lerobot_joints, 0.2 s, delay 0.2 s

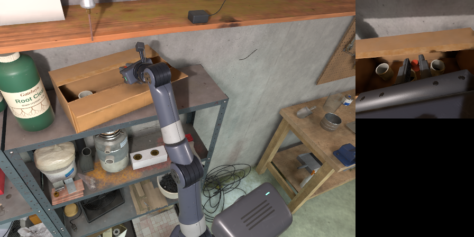R joints 40 24 8 4 82 168, 475 -331 1656, 74 -53 -40, -52 -84 15, 21. Torso joints 578. Camera 115 400 2204, 13 -69 -71, -96 -26 8
{"j1.pos": 40.4, "j2.pos": 24.3, "j3.pos": 7.7, "j4.pos": 4.4, "j5.pos": 81.6, "j6.pos": 168.1, "grip.pos": 19, "t1.pos": 577.8}

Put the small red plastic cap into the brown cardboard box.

{"j1.pos": 40.7, "j2.pos": 24.4, "j3.pos": 7.7, "j4.pos": 4.6, "j5.pos": 81.6, "j6.pos": 168.0, "grip.pos": 15, "t1.pos": 577.8}
